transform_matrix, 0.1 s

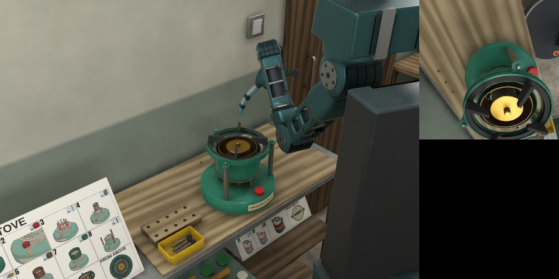R 527 -5 306, 1 0 -100, -87 50 0, 148, tips 0 -99 144, 85 49 144, -85 49 143. Base. Camera -668 501 1008, 82 -20 -54, -26 -97 -3
matrix: -0.498 -0.867 0.006 0.527 -0.867 0.498 0.003 -0.005 -0.005 -0.003 -1.000 0.306; gripper: 0.148; thumb: 0.000 -0.099 0.144; index: 0.085 0.049 0.144; middle: -0.085 0.049 0.143
base: 0.000 0.000 0.000

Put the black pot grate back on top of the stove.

matrix: -0.542 -0.840 0.006 0.534 -0.840 0.542 0.003 -0.054 -0.005 -0.003 -1.000 0.311
